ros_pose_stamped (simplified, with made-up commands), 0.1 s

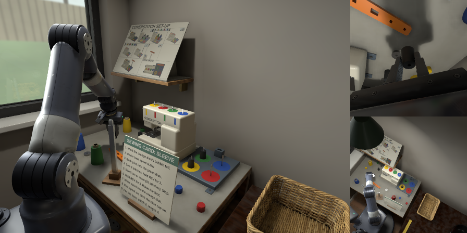R 461 334 90, 21 19 -96, -65 76 1, 27. Base. Camera -62 -491 520, 73 59 -33, 64 -77 4
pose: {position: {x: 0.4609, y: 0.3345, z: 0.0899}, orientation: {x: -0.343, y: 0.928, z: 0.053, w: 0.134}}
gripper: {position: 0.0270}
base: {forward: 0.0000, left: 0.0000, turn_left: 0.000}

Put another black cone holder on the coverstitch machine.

pose: {position: {x: 0.4664, y: 0.2814, z: 0.0993}, orientation: {x: -0.318, y: 0.939, z: 0.045, w: 0.125}}
gripper: {position: 0.0224}
